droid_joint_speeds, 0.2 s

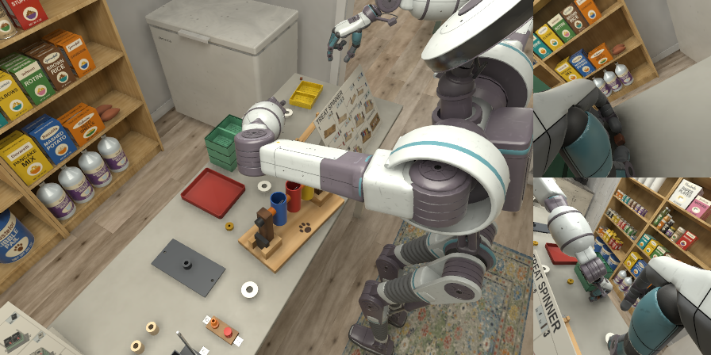R joints 90 99 -68 124 109 -43 -18, 532 -413 1156, 15 14 -98, 77 60 21, 26, tips 21 26 153, 22 90 155, 9 54 93. L joints 95 3 -109 68 39 -62 95, 817 -176 800, 6 -1 -100, -99 -10 -5, 13, tips 24 -35 133, 26 -82 135, 8 -54 93. Torso joints 508. Base. Camera 73 762 1907, 38 -53 -76, -85 -53 -6

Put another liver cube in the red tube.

[0.00, 0.00, 0.00, 0.00, 0.00, 0.00, 0.00, 0.78, 0.000, 0.000, 0.000, 0.000, 0.000, 0.000, 0.000, 0.000, 0.000, 0.00, 0.00, 0.00, 0.00, 0.00, 0.00, 0.00, 0.93, 0.000, -0.020, 0.000, 0.005, 0.025, 0.000, 0.000, 0.000, 0.000, 0.000, 0.000, 0.000, 0.00]
